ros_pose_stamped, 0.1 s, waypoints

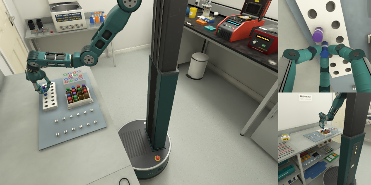R 615 -85 72, 0 0 -100, -77 64 0, 14, tips 0 -15 153, 14 8 152, -13 7 153. Base. Camera 238 793 705, -19 -73 -65, -97 25 0
pose: {position: {x: 0.6146, y: -0.0846, z: 0.0718}, orientation: {x: 0.425, y: -0.905, z: 0.001, w: 0.001}}
gripper: {position: 0.0140}
thumb: {thumb_x: 0.0000, thumb_y: -0.0155, thumb_z: 0.1526}
index: {index_x: 0.0136, index_y: 0.0079, index_z: 0.1524}
middle: {middle_x: -0.0127, middle_y: 0.0073, middle_z: 0.1528}
base: {forward: 0.0000, left: 0.0000, turn_left: 0.000}

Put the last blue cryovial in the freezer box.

pose: {position: {x: 0.6146, y: -0.0846, z: 0.0818}, orientation: {x: 0.425, y: -0.905, z: 0.001, w: 0.001}}
gripper: {position: 0.0005}
thumb: {thumb_x: 0.0000, thumb_y: -0.0078, thumb_z: 0.1481}
index: {index_x: 0.0035, index_y: 0.0021, index_z: 0.1461}
middle: {middle_x: -0.0025, middle_y: 0.0015, middle_z: 0.1464}
base: {forward: 0.0000, left: 0.0000, turn_left: -0.001}
